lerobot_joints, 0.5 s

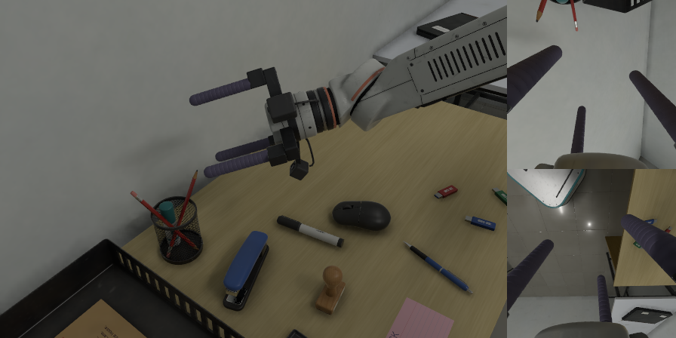R joints 128 22 77 111 95 97 -127, 434 35 238, 0 0 -100, 0 100 0, 116. L joints 129 -11 -39 96 -56 -48 147, 593 674 253, 0 97 -24, -100 -2 -6, 116. Torso joints 603. Camera 63 636 614, 78 -3 -62, -8 -100 -5
{"right_j1.pos": 128.2, "right_j2.pos": 21.5, "right_j3.pos": 77.4, "right_j4.pos": 111.2, "right_j5.pos": 94.7, "right_j6.pos": 96.8, "right_j7.pos": -126.6, "right_grip.pos": 100, "left_j1.pos": 129.4, "left_j2.pos": -10.6, "left_j3.pos": -39.0, "left_j4.pos": 96.5, "left_j5.pos": -55.6, "left_j6.pos": -47.5, "left_j7.pos": 146.7, "left_grip.pos": 100, "t1.pos": 603.3}

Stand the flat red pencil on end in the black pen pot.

{"done": true}
